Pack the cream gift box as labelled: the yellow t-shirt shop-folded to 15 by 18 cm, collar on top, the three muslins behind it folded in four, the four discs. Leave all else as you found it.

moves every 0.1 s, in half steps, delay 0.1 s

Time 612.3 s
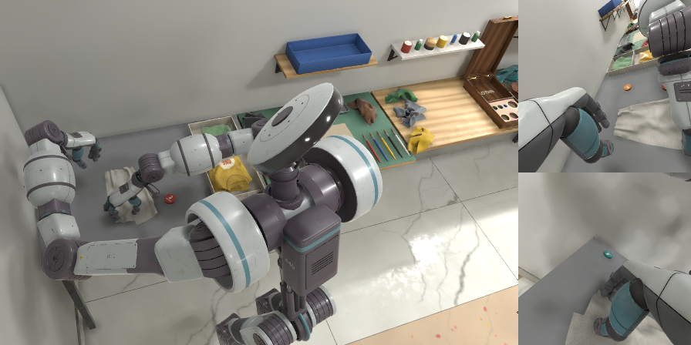C552 R409879487499600499405498470046t521525653i530591655m506591654e540804531 L374840520500600500445500417027t521465653i530419655m506419654e396800398

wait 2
R502506502t501503500i500497500m500497500
R504506502t501505500i500495500m500496500
R506506502i500495500m500496500
R506506502t500505500i500495500m500496500
Rt500505500i500495500m500496500
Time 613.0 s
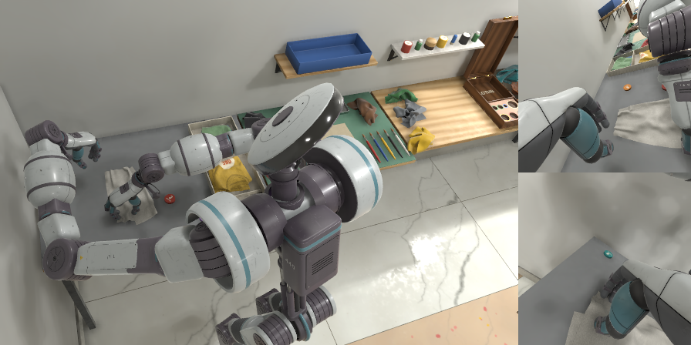C552 R410879488499600499405499470037t521529653i530585655m506586654e541804532 L374840520500600500445500417027t521465653i530419655m506419654e396800398

R504506502t500505500i500495500m500496500
R504506502t500505500i500495500m500496500
R504506502t500505500i500495500m500496500e504496504
R504506500t500505500i500495500m500496500
R504506502t500505500i500495500m500496500
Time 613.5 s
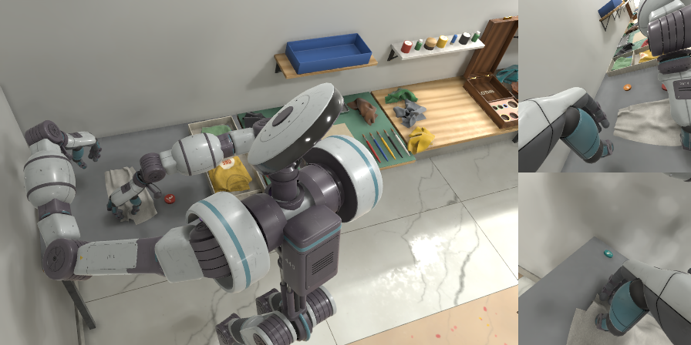C552 R411879488499600499405499470025t521534654i530578655m506580654e541803532 L374839520500600500445500417027t521465653i530419655m506419654e396800398

R504506500t500505500i500495500m500496500
R504506502t501506500i500495500m500495500
Rt501506500i500494500m500495500
R504506502t501506500i500494500m500495500
Rt500506500i500494500m500495500
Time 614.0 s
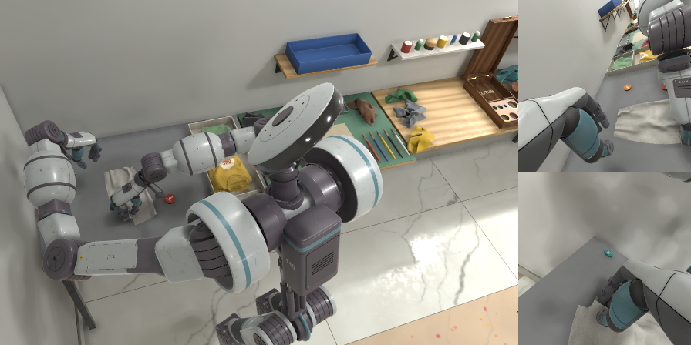C552 R412879488499600499405499470011t521541654i530570655m506573654e542803533 L374839520500600500445500417027t521465653i530419655m506419654e396800398

R504506500t500506499i500494499m500495500
R502506500t500507499i500494499m500495500
Ri500495499m500495500
Rt501505500m500495500
Rt501501500m500495500
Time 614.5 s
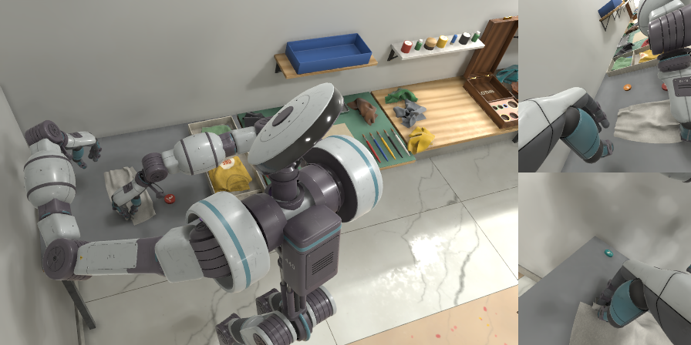C552 R412879488499600499405498470000t521546654i530564655m506565655e543803533 L374839520500600500445500417027t521465653i530419655m506419654e396800398

Rt501507498i499496498m500498499
Rt502519493i499487495m500495497
Rt504530488i498480492m501492495
Rt505533486i498477490m501491495
hold
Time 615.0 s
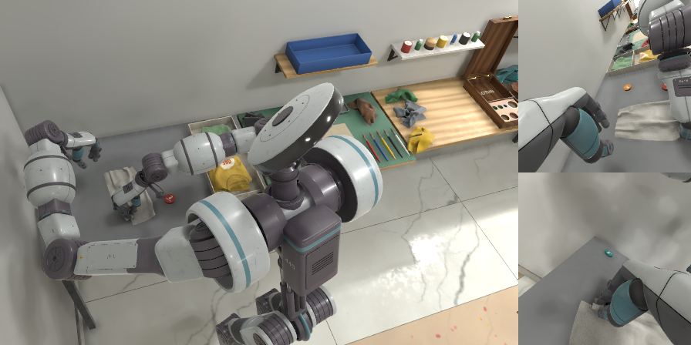C552 R412879488499600499405498470000t521548653i535562655m506562653e543803533 L374840520500600500445500417027t521465653i530419655m506419654e396800398

hold
hold
R502496502
R504488502
R506476502500498500500
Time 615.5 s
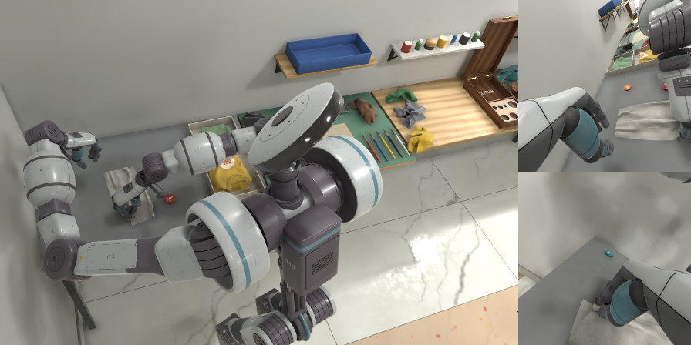C552 R413878488498600499405498470000t519549653i532563655m506562653e543803533 L374840520500600500445500417027t521465653i530419655m506419654e396800398

R508468501
R512466501500496500500
R514468501500494498500
R518470503500494498500
R520472503500494498500
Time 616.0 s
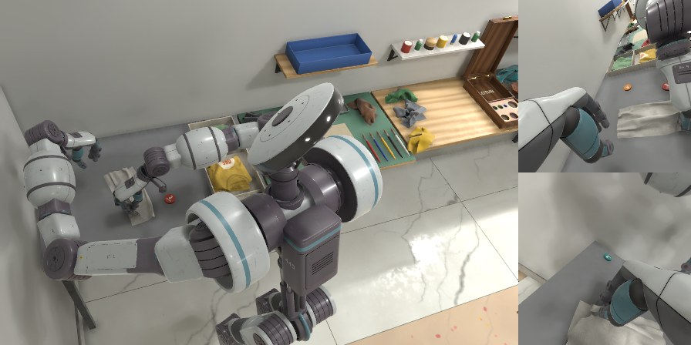C552 R416870489499600499406499466000t519549653i532563655m506562653e546799537 L374839520500600500445500417027t521465653i530419655m506419654e396800398

R526476504500494498500
R526474504500494498500
R524480506500496498500
R518486505500496498500
R510496503
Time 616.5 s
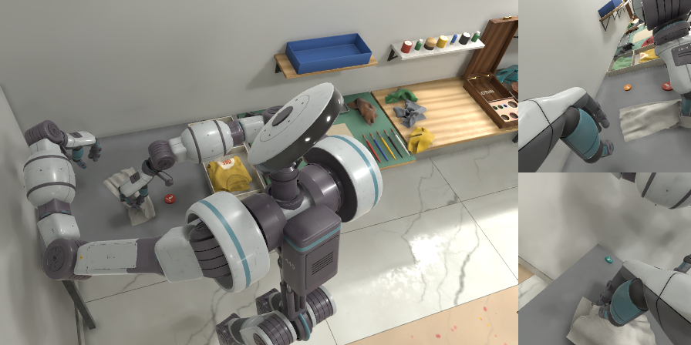C552 R422865490500600500408500462000t519549653i532563655m506562653e550795540 L374839520500600500445500417027t521465653i530419655m506419654e396800398

R504498500
hold
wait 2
R506496502
R512490503500498498500e505484510
R522484506502496496500
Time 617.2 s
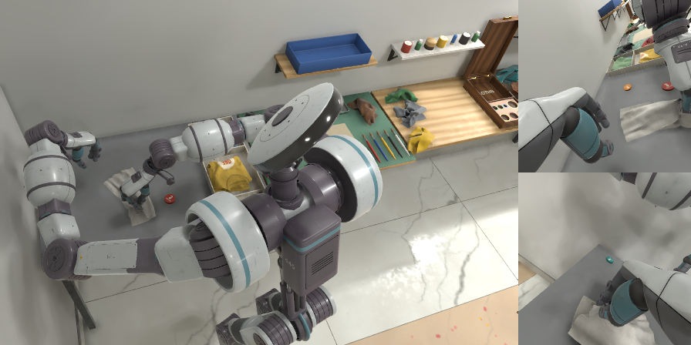C552 R423864490501600500408500462000t519549653i532563655m506562653e551794542 L374840520500600500445500417027t521465653i530419655m506419654e396800398

R527480508502494494500
R531482510502494494500
R531486508502492494500
R533492510502494494500
R533496512502494494500
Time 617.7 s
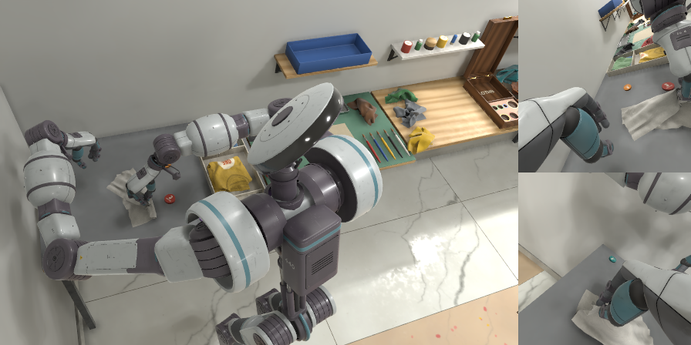C552 R430860492505600502410505457000t519549653i532563655m506562653e555789545 L374840520500600500445500417027t521465653i530419655m506419654e396800398

R535500513502494494500
R537506513502492494500
R535510513500494496500
R529514510500494496500
R522522508500494496500
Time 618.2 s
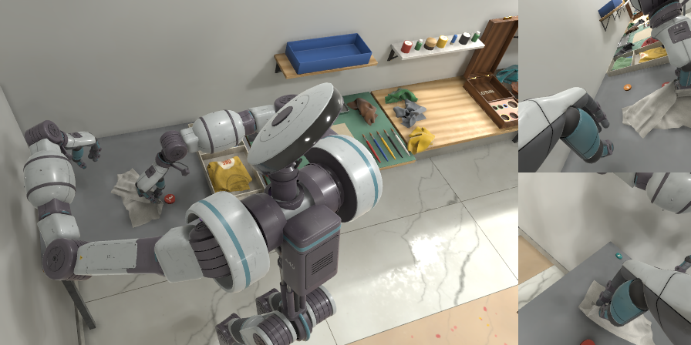C552 R439861496508600504413509452000t519549653i532563655m506562653e561788547 L374840520500600500445500417027t521465653i530419655m506419654e396800398

R516528505500492498500
R510528503
R504522502500496500500e502502500
R500514500
R500506500
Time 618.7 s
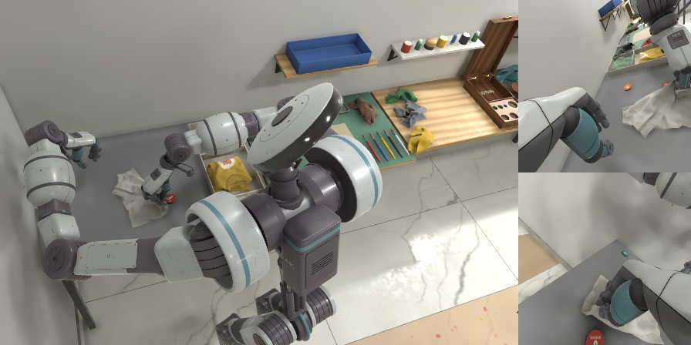C552 R442867497509599505415510448000t519549653i532563655m506562653e562789547 L374840520500600500445500417027t521465653i530419655m506419654e396800398

hold
hold
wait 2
L508510499500506500500t500504500i500496500m500496500
L518522497502512498500t500507500i500493500m500493500
L530538496502520496500t500509500i500491500m500492500
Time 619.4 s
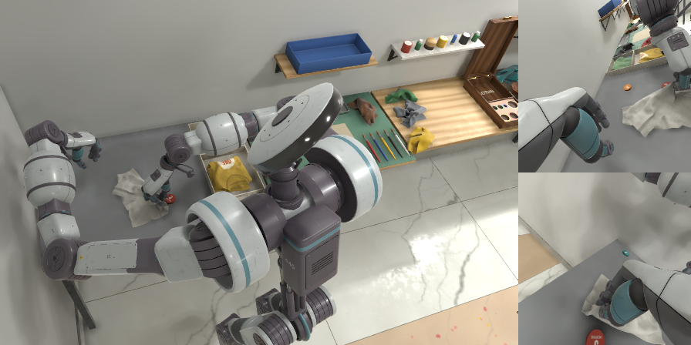C552 R442867497509599505415510448000t519549653i532563655m506562653e562789547 L375841520500600500441501419034t521469653i530415655m506415654e396801398

L536548497502526496500t500506500
L540552495502530496500m500497500
L540552495504532494500
L540552495504532494500
L542554495502530494500
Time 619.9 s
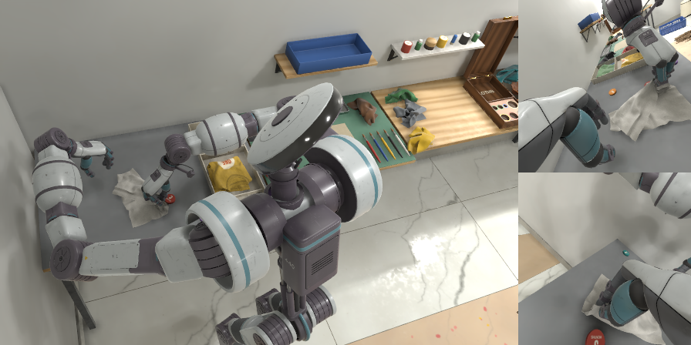C552 R442867497509599505415510448000t519549653i532563655m506562653e562789547 L385854519505600503423506436045t521475653i530409655m505409654e400807401

L543554493502530496500
L540552495502530494500
L542552495504532494500e514512521
L538550495502530496500
L532542496502524496500
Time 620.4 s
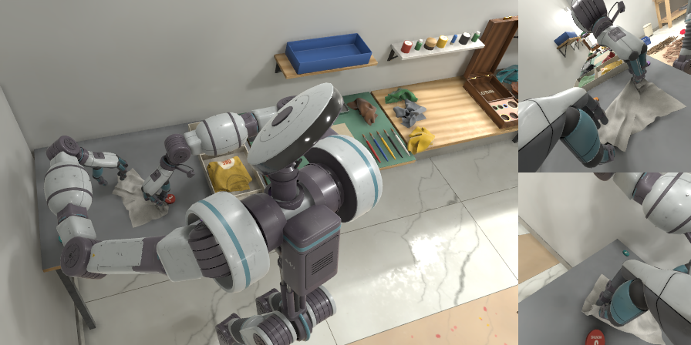C552 R442867497509599505415510448000t519549653i532563655m506562653e562789547 L396867518509599504409510459045t521475653i530409655m505409654e404811406

R500500500 L524530498502518496500
L512516497
L506506498500504500500
hold
hold
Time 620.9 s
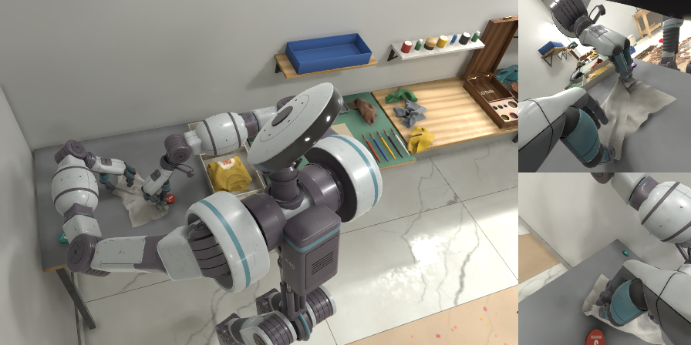C552 R442867497509599505415510448000t519549653i532563655m506562653e562789547 L399871517511599504406512467045t521475653i530409655m505409654e406812408

hold
L502504502
L506506502
L508512503
L508516503
L506518500
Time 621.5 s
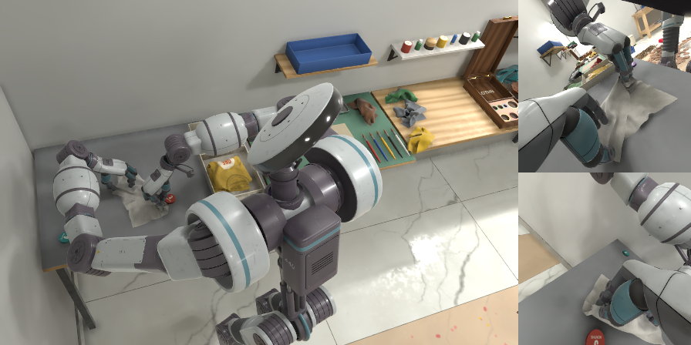C552 R442867497509599505415510448000t519549653i532563655m506562653e562789547 L401874518511599504406512467045t521475653i530409655m505409654e407813408

L504518500
L502516500
L502512500
L500506500
hold
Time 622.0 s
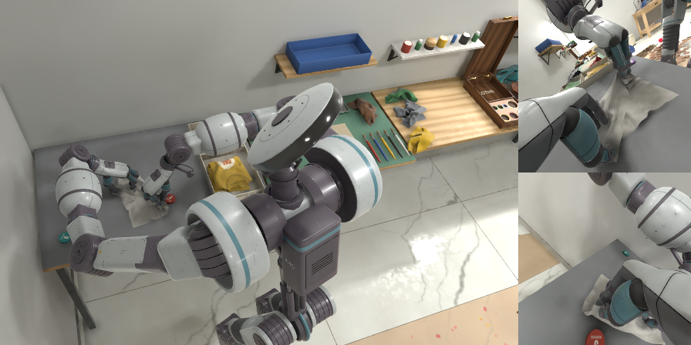C552 R442867497509599505415510448000t519549653i532563655m506562653e562789547 L401877518511599504406512467045t521475653i530409655m505409654e408814409

hold
hold
R498500500 L498502500
R494498500 L494502502
R486496497500500502500 L490502505
R478494494498500504500 L483502509500502500500
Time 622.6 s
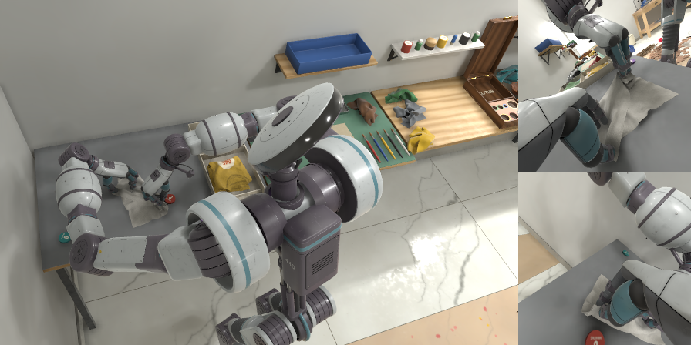C552 R440867496508600505415510448000t519549653i532563655m506562653e561789547 L400877518511599504406512467045t521474653i530409655m505409654e408813409

R473496492498500504500 L479502513500504500500
R469496492498500504500 L475500514500504500500t500502501
R467498492498500504500 L475500514500504500500
R467498492498500506500 L475502512500504500500
R469500492498500506500 L475502512t500503500
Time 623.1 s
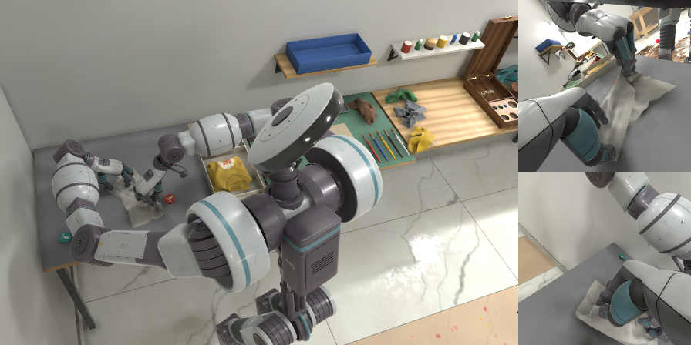C552 R433866494505600503415506448000t519549653i532563655m506562653e556791545 L394877521511599504405512470045t522474654i530409655m505409654e408810417

R471502492498500506500 L477502512500504500500
R471506492498500504500 L477502512
R469508492498500504500 L475502514500504500500t499502500
R469510492498500504500 L475502512
R475510492498500504500 L481502511500502500500
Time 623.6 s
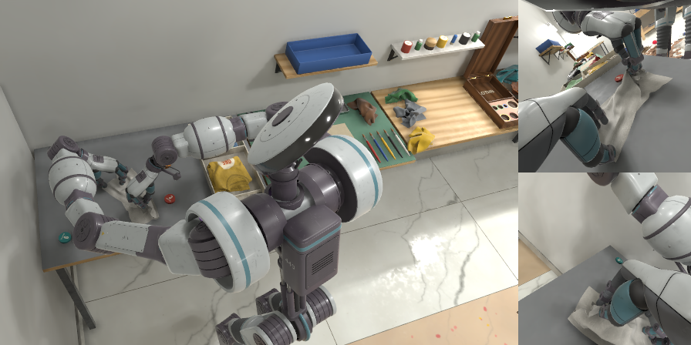C552 R425867492502600500415502447000t519549653i532563655m506562653e551794542 L389877524512599503405512473046t522475653i530409655m505409654e408806425

R482508497e488502495 L485502507500502500500
R490504499500500502500e494498500
R496500500e498496500
Lt499501500
hold
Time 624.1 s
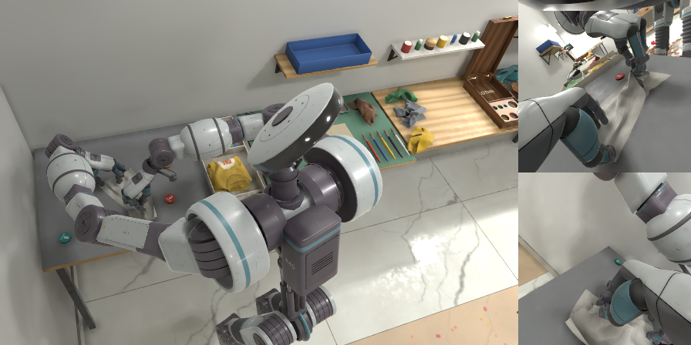C552 R423868491500600500415500448000t519549653i532563655m506562653e549794541 L387877525512599503404512474046t521476653i530409655m505409654e409804428

hold
hold
L500504500500500504500t500499500i500502500m500502500
L498504500497500508500t500497500m500501500
L498506500497500510500t501489498i500507499m500503499
L498506502497500508500t501483497i500511498m500506499
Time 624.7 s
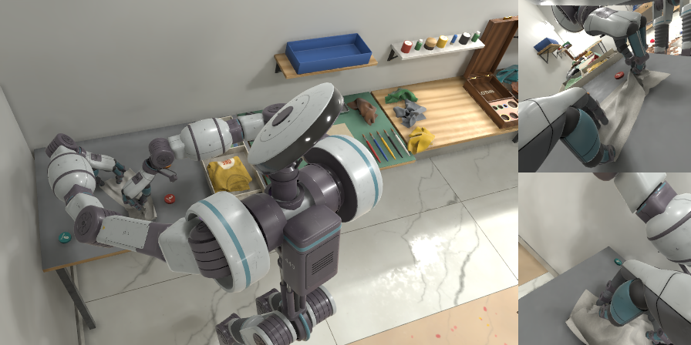C552 R423868491500600500415500448000t519549653i532563655m506562653e549794541 L386877525508600502404508473042t521473653i530411654m506410654e408804427

L500504500497500508500
L500502500497500508500t500494499i500504499
L500502500t500501501i500500501m500502500
L498502500500500504500t499504501i500499501
Lt499505502i500499501
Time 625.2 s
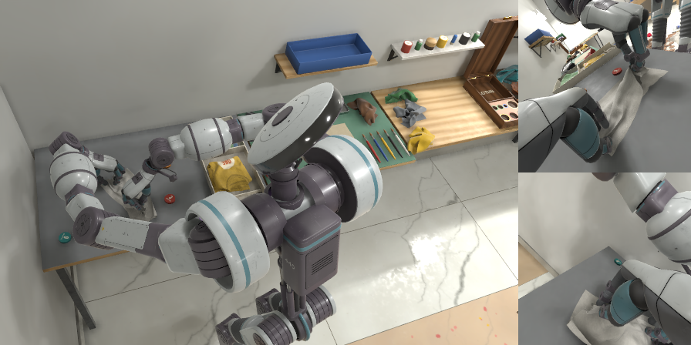C552 R423868491500600500415500448000t519549653i532563655m506562653e549794541 L386878525502600501404502473022t522460651i530420654m506417653e408804426

L500502500500500500500
Lm500501501
Lt500502501
Li500499500
hold
Lm500501500
hold
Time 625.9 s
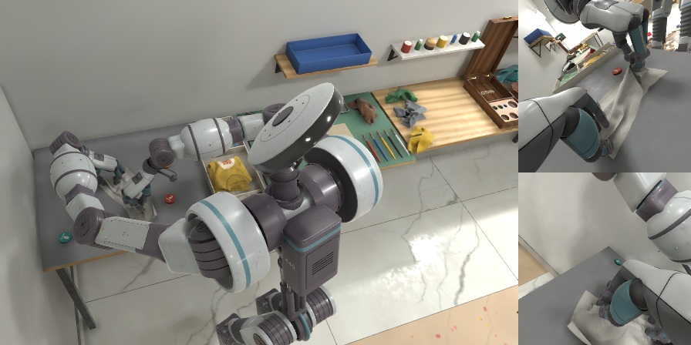C552 R423868491500600500415500448000t519549653i532563655m506562653e549794541 L386878525501600501404502473025t521464653i530419654m506419654e408805426

hold
Lt500497499i500503500m500502500
Lt501487496i500510498m500505499
L500504500t502476492i500516495m500508497
Lt503474491i500517495m501509497
Lm501507498
L502500500i499509497m500505499
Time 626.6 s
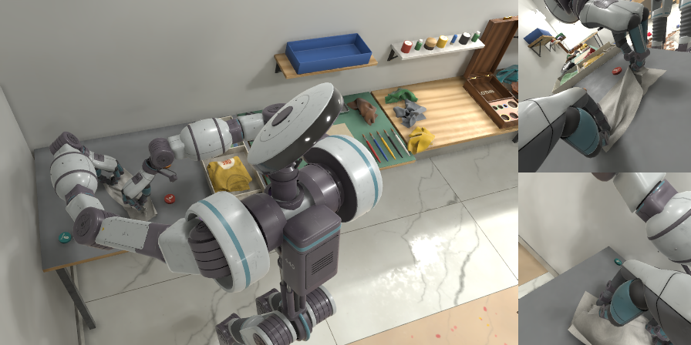C552 R423868491500600500415500448000t519549653i532563655m506562653e549794541 L386878525502600501404502473000t522444647i530431651m506429651e408805426

Lt502488496i499511496m500504500
Lt502487495i499512496m500504500
L502500500i500513496
Lt503486494i500515495m500504499
L502502500t503485494i500515494m500504499
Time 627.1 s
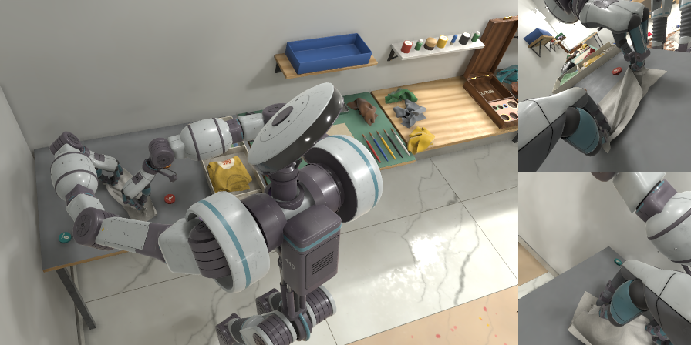C552 R423868491500600500415500448000t519549653i532563655m506562653e549794541 L387878525502600501404502473000t522443648i530432653m506433651e408805426

L502502500t503484494i499515494m500504499
Li499516494m500503499
L502500500t503483493m500503499
Li499517493m500503499
L502502502t503482492i499518493m500504499
hold
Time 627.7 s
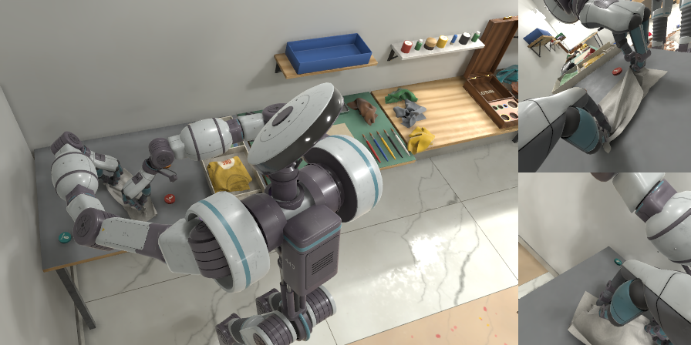C552 R423868491500600500415500448000t519549653i532563655m506562653e549794541 L387878525502600500404502473000t521443649i530432653m506437651e408805426

hold
Lt503481492
Lm501503499
Lt503481491i497518492
Lt503480491m500504499
hold
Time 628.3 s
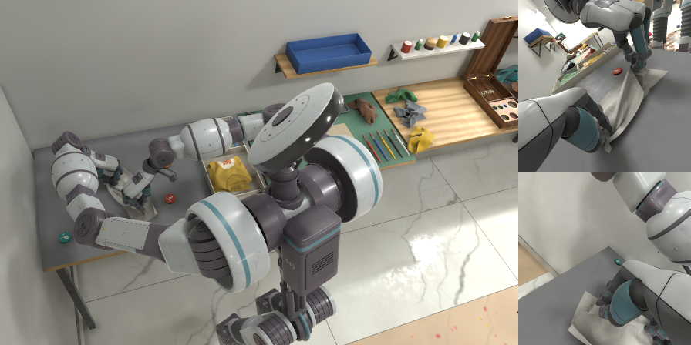C552 R423868491500600500415500448000t519549653i532563655m506562653e549794541 L387878525502600501404502473000t522442650i531432654m506438651e408805426

hold
Li498520492
L500500500
L500490500
L500482498t503480491i495518492m501504499
L500476500m501504498
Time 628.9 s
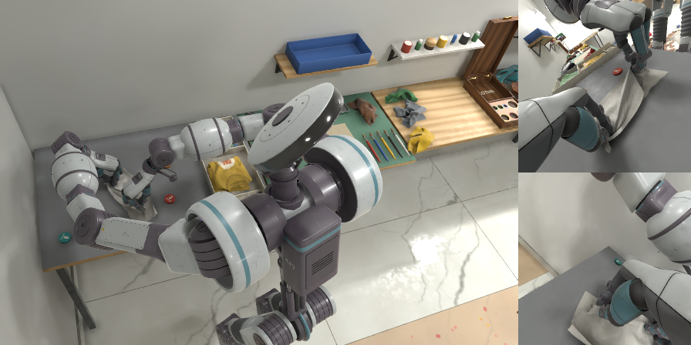C552 R423868491501600500415500448000t519549653i532563655m506562653e549794541 L387877525502600500404502473000t521441649i534435654m506439651e408805425

L500476500
L500478500t503480490i497520491
L500480500
hold
Lt503482491i492513493
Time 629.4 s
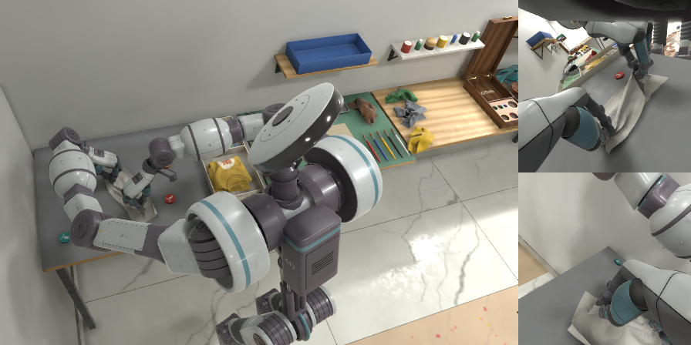C552 R423868491500600500415500448000t519549653i532563655m506562653e549794541 L387871525501600501404502473000t522438648i537440652m507439652e406804424

Li492510495
Li494512494
Lt505485493i497516493
Li497517492
L500502498500504500500t504494497i498510495m500500499
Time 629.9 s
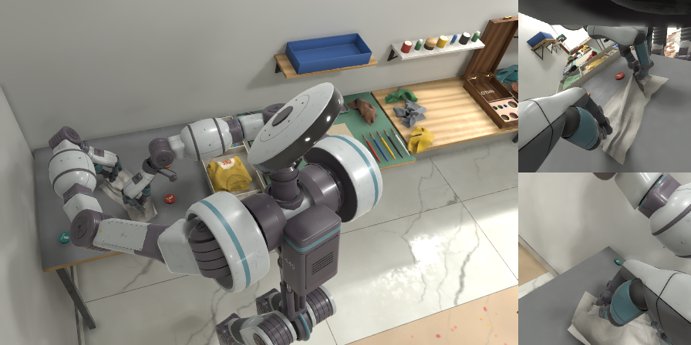C552 R423868491500600500415500448000t519549653i532563655m506562653e549794541 L387871525502600501404502473000t519436648i531436654m506437652e406804424

L498504496500508498500t503516504i500492500m500487502
L496506494500512496500t503531506i500480502m500479503
L496506494500512496500t502533506i500475503m498474504
L496506494500512496500i500480502m499478504
L496506494500510498500t499518500i500490499m500490500
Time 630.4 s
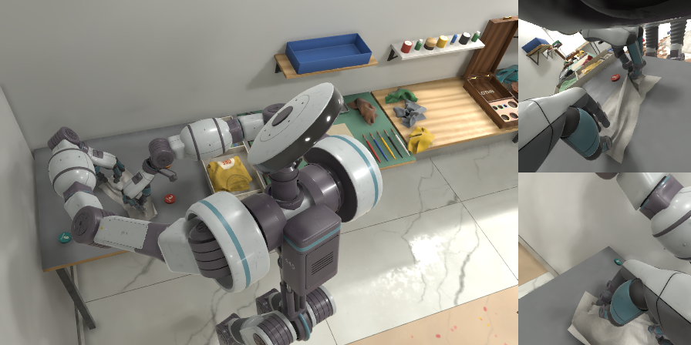C552 R423868491500600500415500448000t519549653i532563655m506562653e549794541 L387872524504600501402504482033t521465653i531412656m504412655e407803427

L496504496500508498500t499510500
Li499498500m501499500
Li499500500
Lt501500501m501501500
hold
L502502498
L502508498
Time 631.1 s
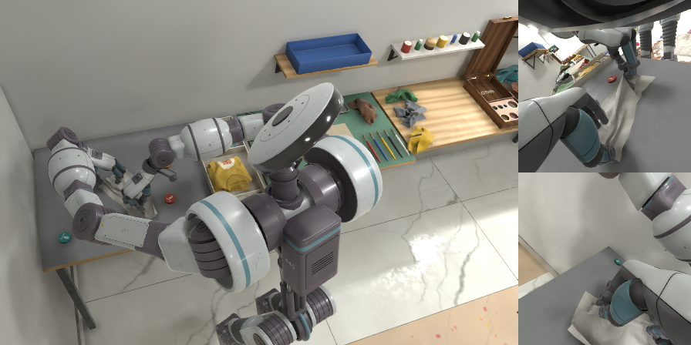C552 R423868491500600500415500448000t519549653i532563655m506562653e549794541 L386873523505600501401505486046t521475654i530409655m506409655e407802428

L504514496
L504518498
L502518498e498502496
L500516500e498500500
L500512500
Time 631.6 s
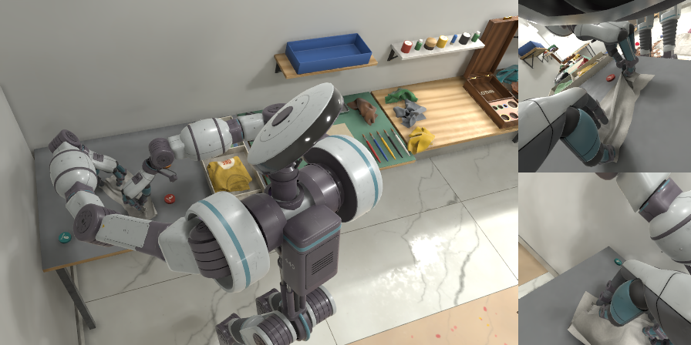C552 R423868491500600500415500448000t519549653i532563655m506562653e549794541 L387877523505600501401505485046t521475654i530409655m506409655e408803428

L500506500
hold
hold
Lt500500499
Lt500498500i500502500m500502500
R498500500 Lt500495500i500506500m500505500
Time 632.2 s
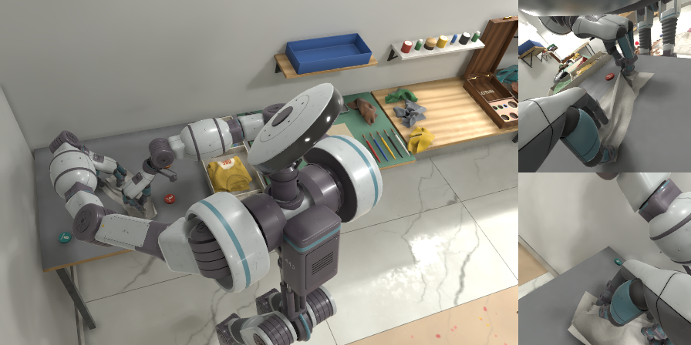C552 R423868491500600500415500448000t519549653i532563655m506562653e549794541 L387877523505600501401505486044t521474653i530410655m506410655e408803428

R496500500 L498506500m500506500
R494500500 L496506500t500495500i500506500m500506500
R494500500 L496506500t500495500i500506500m500506500
R494500500 L496506498t500495500i500506500m500506500
R494500502 L496506498t500495500i500506500m500506500
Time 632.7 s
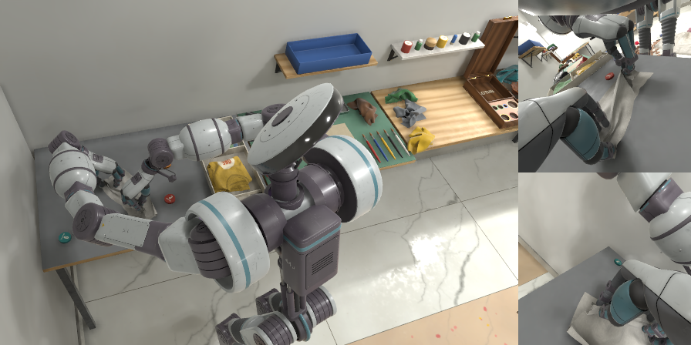C552 R422868491500600500415500447000t519549653i532563655m506562653e548794541 L386877523504600501401504486029t522469654i530419655m506419655e408803429

R494500502 L496506498t500494500i500506500m500506500
R494500502 L496506500t500494500i500507500m500506500
R494500500 L496506500500500496500t500494500i500507500m500506500
R494500500 L496506500t500493499i500507499m500506499
R494500500 L496506500t500493499i500507499m500506499
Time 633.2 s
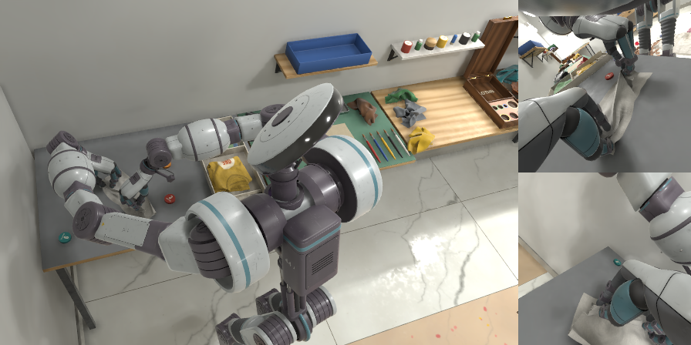C552 R421868491500600500415500447000t519549653i532563655m506562653e547795540 L385877522506600501401506486012t521462654i530429655m506429655e408802430

R494500500 L496506500500500498500t500494500i500506500m500505500
L496506500500500496500t500496500i500505500m500504500
R496500500 L496504500t500495500i500506500m500505500
R494500500 L496506500t500494500i500506499m500505500
R494500500 L494506498500500498500t500494500m500505500
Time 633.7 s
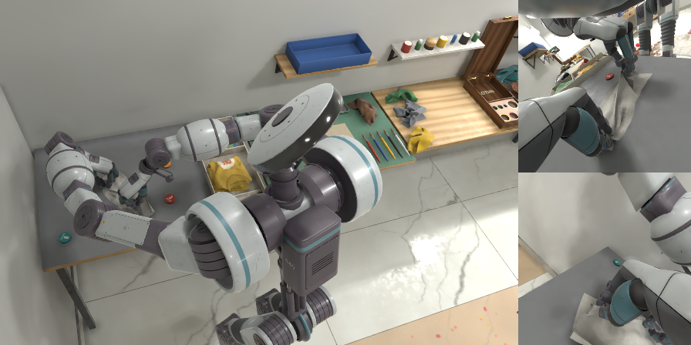C552 R419868491500600500415500447000t519549653i532563655m506562653e546795540 L384877522507600501401507486000t522455654i530436655m506436655e408801431

R494500500 Lt500498500i499503499m500501500
R494500500 Lt500488496i499511496m500504498
Lt502476491i498518493m501508496
Lt504465485i498525489m501511494
hold
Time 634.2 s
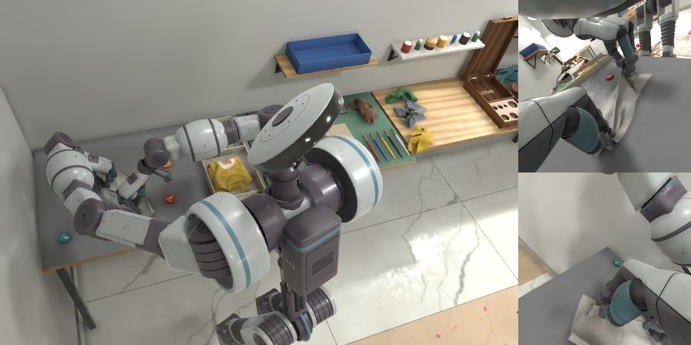C552 R418868490500600500415500447000t519549653i532563655m506562653e545795539 L383877522508600501401508486000t521454654i529436655m506440654e408801431

L498506500
hold
hold
hold
R504500498 L502498498500498500500
R508496497 L508490499500496502500
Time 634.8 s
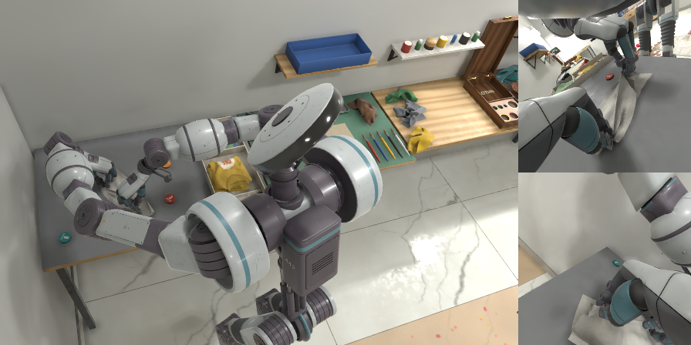C552 R419868490500600500415500448000t519549653i532563655m506562653e545795539 L383877522508600501401508485000t522454654i531437655m506440654e408801431

R515492493500498500500 L514476501500496506500
R519486491 L522466506499496508500
R523488494 L526464506497494510500
R524490500500498500500 L525468508497494508500
R522490502 L525470512500492506500
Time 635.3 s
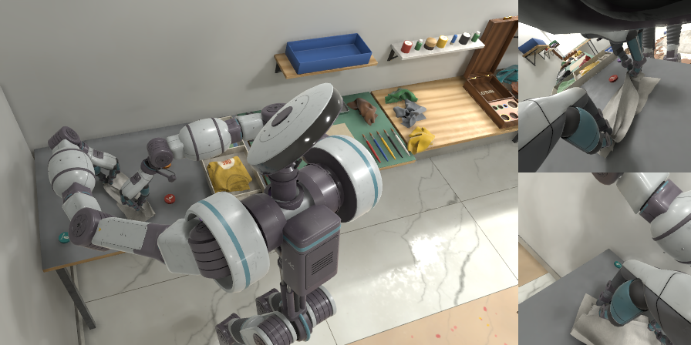C552 R423866489500600500416500446000t519549653i532563655m506562653e549794541 L388870523501600500402501481000t522454654i531437655m506440654e405803423

R518488505 L523472512500492502500
R518490507 L525474512500492500500
R519490509e517486511 L525472516500492498500
R519490511498498500500 L527474520500490498500
R519488513 L528476522500490500500
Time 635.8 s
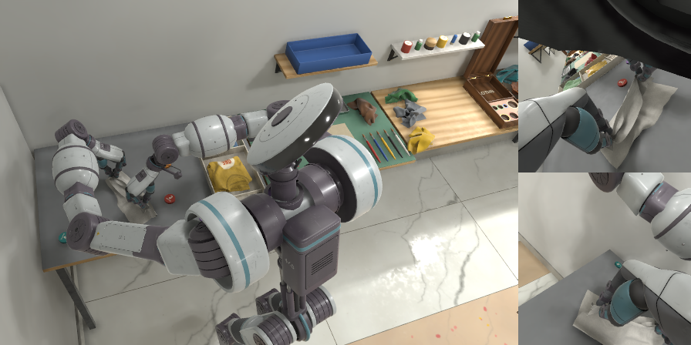C552 R428862491500600500416500446000t519549653i532563655m506562653e553791544 L394862527500600500404500473000t522454654i531437655m506440654e405804421

R519490515500498500500 L528478522500492500500
R517490515 L528478524500492500500
R513492515 L522482522500492498500
R509494513 L517490515e500496504
R505498508 L510496507500498500500
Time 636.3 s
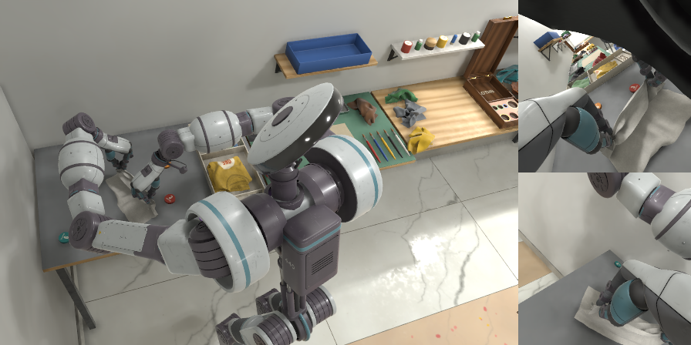C552 R432860495500600500416500445000t519549653i532563655m506562653e558790546 L401858532500600500406500467000t522454654i531437655m506440654e406804423

hold
hold
hold
hold
R506500502 L508500505500498500500
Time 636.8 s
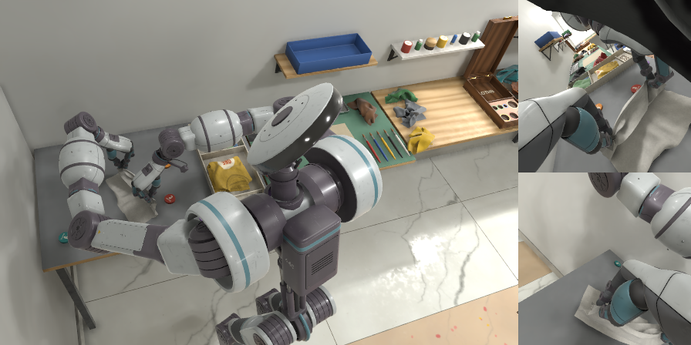C552 R432860495500600500416500445000t519549653i532563655m506562653e558790546 L401857533500600500406500467000t522454654i531437655m506440654e405804422

R512502505 L515502509
R520504507 L527504514500496500500
R525506508 L533506518500496500500
R529510510 L537508519500494500500
R527512510 L535508521502494500500
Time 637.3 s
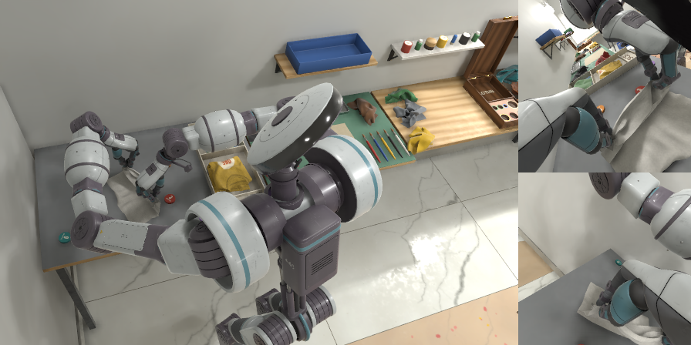C552 R437861497500600500416500445000t519549653i532563655m506562653e563790547 L407858536500600499407500464000t522454654i531437655m506440654e408806424

R525512510 L533512518502494500500
R525514510 L531512518500496500500
R525516510 L529516518500494500500
R525518512 L529518518500494500500
R523518514e522498504 L527522516500494500500
